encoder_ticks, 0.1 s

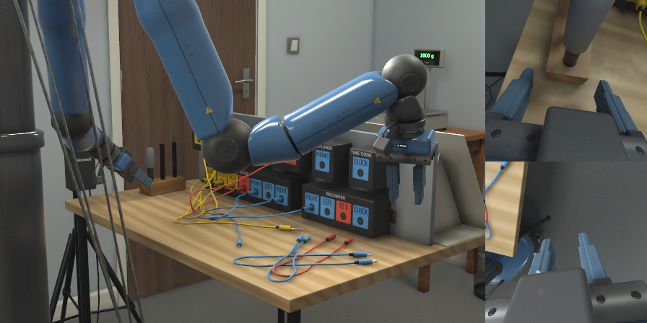R joints 39 16 103 15 -112 -61, 463 -459 212, 23 12 -97, 48 -88 0, 34. L joints 61 10 70 45 -55 -71, 442 594 52, 73 12 -67, 15 -99 0, 82. Torso joints 741. Base. Camera -463 -1266 500, 56 81 -19, 82 -57 0
2492,2225,3226,2216,769,1354,34,2738,2161,2841,2565,1422,1242,82,741,0,0,2048

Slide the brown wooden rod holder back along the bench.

2492,2225,3226,2216,769,1354,34,2718,2188,2773,2578,1468,1229,82,741,0,0,2048
